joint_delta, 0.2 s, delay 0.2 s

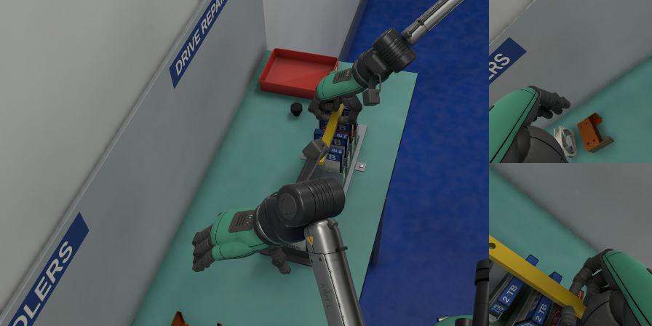R joints -16 131 22 126 77 -43 71, 492 -227 122, -1 -1 -100, 100 -1 -1, 5, tips 18 32 106, 18 60 108, 6 44 67, -10 40 59, -21 40 53. L joints 93 53 -51 110 68 -99 46, 523 212 272, 0 0 -100, -100 0 0, 96, tips 15 12 123, 21 -106 124, 4 -106 125, -13 -107 122, -28 -104 102. Torso joints 222. Camera 304 638 1044, 27 -59 -76, -94 -32 -9

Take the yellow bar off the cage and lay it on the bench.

R524498510495544483466495t501510495i502489494m500501496r500501498l500501498
